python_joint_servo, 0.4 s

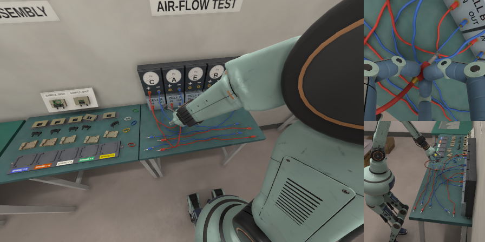R joints -21 7 132 76 -10 6, 443 142 168, 56 8 -82, 37 -92 16, 8, tips 0 -14 133, 6 4 130, -12 8 133. Torso joints 254. Base. Head -10 54. Camera 45 197 693, 58 -10 -81, -17 -98 0
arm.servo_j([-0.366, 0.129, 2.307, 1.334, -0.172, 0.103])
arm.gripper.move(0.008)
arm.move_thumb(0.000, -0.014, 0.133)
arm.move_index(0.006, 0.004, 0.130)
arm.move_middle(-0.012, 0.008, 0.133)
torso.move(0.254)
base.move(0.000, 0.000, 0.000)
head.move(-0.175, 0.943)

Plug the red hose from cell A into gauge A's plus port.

arm.servo_j([-0.307, 0.283, 2.056, 1.247, -0.108, 0.098])
arm.gripper.move(0.000)
arm.move_thumb(0.000, -0.005, 0.127)
arm.move_index(0.007, 0.004, 0.132)
arm.move_middle(-0.002, -0.003, 0.122)
head.move(-0.177, 0.940)
